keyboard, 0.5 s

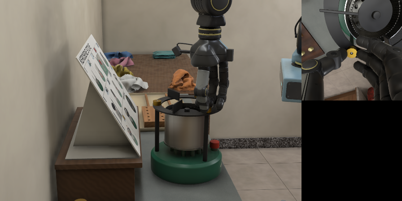R 155 332 1094, 0 100 0, 43 0 90, 18, tips 0 -21 175, 30 17 177, 0 20 178, -30 16 177. Base. Camera 1369, 0 29 96, 100 0 0

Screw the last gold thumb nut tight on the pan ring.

> r5 e1 z3 thumb 0 -5 1 index 0 2 0 middle 0 6 1 ring 0 1 0
